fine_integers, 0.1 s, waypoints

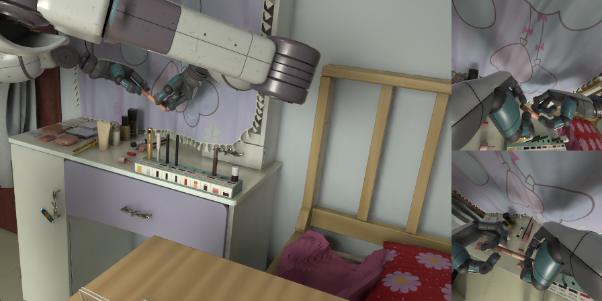R 655 -9 200, -52 59 -62, 84 23 -49, 0, tips 25 44 133, 28 69 135, 9 56 79. L 656 50 232, 6 -88 -47, -96 -17 21, 10, tips 24 -36 133, 26 -80 135, 9 -54 93. Base. Camera -440 -879 551, 82 46 -33, 51 -86 8
65472,-853,19979,-15431,-16220,-885,0,2470,4399,13326,2796,6913,13490,890,5552,7860,65564,4967,23183,17558,-12918,8382,1031,2400,-3634,13307,2595,-8009,13502,867,-5403,9280,0,0,0

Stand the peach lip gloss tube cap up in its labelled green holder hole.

65434,-810,19995,-15510,-16246,-1028,0,2553,5188,12951,2820,6127,13054,893,5475,7912,65621,5031,23203,17479,-13071,8436,1123,2405,-3624,13308,2576,-8089,13513,866,-5408,9297,9,-52,-1
